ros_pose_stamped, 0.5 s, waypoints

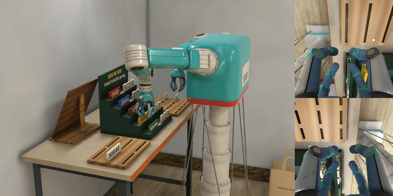R 303 -238 948, 0 1 -100, -72 69 1, 33, tips 0 -23 123, 24 0 124, 0 23 123, -24 0 123. L 298 271 948, 0 0 -100, 70 72 -1, 33, tips 0 23 123, 24 0 123, 0 -23 123, -23 0 124. Base. Camera -454 2049 1618, 37 -88 -29, -92 -38 -1
right_pose: {position: {x: 0.3029, y: -0.2376, z: 0.9477}, orientation: {x: 0.392, y: -0.920, z: -0.004, w: 0.000}}
right_gripper: {position: 0.0331}
right_thumb: {thumb_x: 0.0000, thumb_y: -0.0234, thumb_z: 0.1231}
right_index: {index_x: 0.0237, index_y: 0.0000, index_z: 0.1237}
right_middle: {middle_x: 0.0000, middle_y: 0.0231, middle_z: 0.1231}
right_ring: {ring_x: -0.0236, ring_y: 0.0000, ring_z: 0.1234}
left_pose: {position: {x: 0.2983, y: 0.2707, z: 0.9476}, orientation: {x: -0.377, y: -0.926, z: 0.003, w: 0.001}}
left_gripper: {position: 0.0330}
left_thumb: {thumb_x: 0.0000, thumb_y: 0.0233, thumb_z: 0.1227}
left_index: {index_x: 0.0237, index_y: 0.0000, index_z: 0.1230}
left_middle: {middle_x: 0.0000, middle_y: -0.0231, middle_z: 0.1232}
left_ring: {ring_x: -0.0230, ring_y: 0.0000, ring_z: 0.1235}
base: {forward: 0.0000, left: 0.0000, turn_left: 0.000}

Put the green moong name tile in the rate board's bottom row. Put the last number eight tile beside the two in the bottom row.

finished: true
